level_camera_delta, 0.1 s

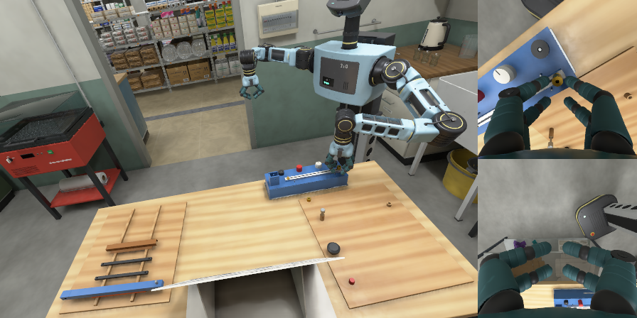R -2 535 1247, 0 100 0, 100 0 9, 13, tips 19 -15 109, 19 14 109, -19 15 109, -19 -15 109. L 314 675 764, 0 100 1, 90 0 -45, 22, tips 19 19 131, 19 -19 131, -19 -18 131, -19 18 131. Base. Camera 770, -9 60 80, 99 14 0

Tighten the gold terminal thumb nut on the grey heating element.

R500500500500500500499t500501500i500500500m500499500r500500500 L501500500499500500499t500500500i500500500m500501500r500499500 B500500500
